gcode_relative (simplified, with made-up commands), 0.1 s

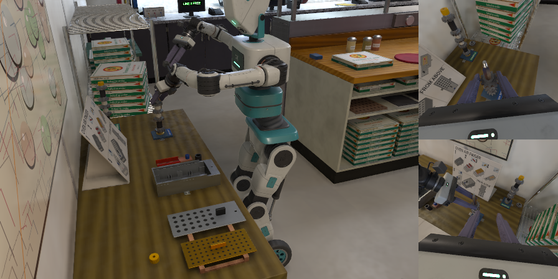R 450 -241 346, 64 31 -70, 44 -90 0, 50. L 534 -115 203, 41 -58 -70, -81 -58 0, 50. Base. Camera 583 1548 818, -16 -87 -46, -98 20 -3

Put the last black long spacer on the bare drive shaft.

T2 G91 G1 X-8.4 Y11.0 Z3.1
